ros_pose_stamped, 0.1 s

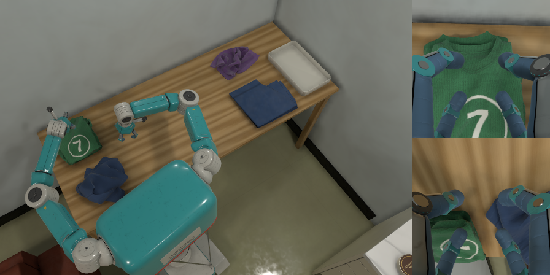R 464 -129 970, 17 7 -98, -42 91 -1, 50, tips 0 -32 123, 32 0 124, 0 32 123, -31 0 123. L 709 70 968, 62 -18 -76, 42 -75 52, 50, tips 0 32 123, 31 0 123, 0 -32 123, -32 0 124. Base. Camera -362 79 2351, 36 -31 -88, -65 -76 0
right_pose: {position: {x: 0.4639, y: -0.1287, z: 0.9702}, orientation: {x: -0.213, y: 0.973, z: 0.016, w: 0.091}}
right_gripper: {position: 0.0502}
right_thumb: {thumb_x: 0.0000, thumb_y: -0.0316, thumb_z: 0.1230}
right_index: {index_x: 0.0316, index_y: 0.0000, index_z: 0.1235}
right_middle: {middle_x: 0.0000, middle_y: 0.0319, middle_z: 0.1234}
right_ring: {ring_x: -0.0314, ring_y: 0.0000, ring_z: 0.1233}
left_pose: {position: {x: 0.7091, y: 0.0703, z: 0.9682}, orientation: {x: 0.890, y: 0.296, z: 0.284, w: 0.197}}
left_gripper: {position: 0.0504}
left_thumb: {thumb_x: 0.0000, thumb_y: 0.0317, thumb_z: 0.1232}
left_index: {index_x: 0.0314, index_y: 0.0000, index_z: 0.1230}
left_middle: {middle_x: 0.0000, middle_y: -0.0321, middle_z: 0.1230}
left_ring: {ring_x: -0.0322, ring_y: 0.0000, ring_z: 0.1236}
base: {forward: 0.0000, left: 0.0000, turn_left: 0.000}

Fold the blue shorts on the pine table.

right_pose: {position: {x: 0.4639, y: -0.1288, z: 0.9702}, orientation: {x: -0.213, y: 0.973, z: 0.016, w: 0.091}}
right_gripper: {position: 0.0499}
right_thumb: {thumb_x: 0.0000, thumb_y: -0.0313, thumb_z: 0.1237}
right_index: {index_x: 0.0318, index_y: 0.0000, index_z: 0.1235}
right_middle: {middle_x: 0.0000, middle_y: 0.0320, middle_z: 0.1234}
right_ring: {ring_x: -0.0311, ring_y: 0.0000, ring_z: 0.1233}
left_pose: {position: {x: 0.6902, y: 0.0867, z: 0.9876}, orientation: {x: 0.902, y: 0.299, z: 0.258, w: 0.176}}
left_gripper: {position: 0.0503}
left_thumb: {thumb_x: 0.0000, thumb_y: 0.0309, thumb_z: 0.1230}
left_index: {index_x: 0.0315, index_y: 0.0000, index_z: 0.1230}
left_middle: {middle_x: 0.0000, middle_y: -0.0324, middle_z: 0.1234}
left_ring: {ring_x: -0.0320, ring_y: 0.0000, ring_z: 0.1236}
base: {forward: -0.0001, left: 0.0000, turn_left: 0.000}
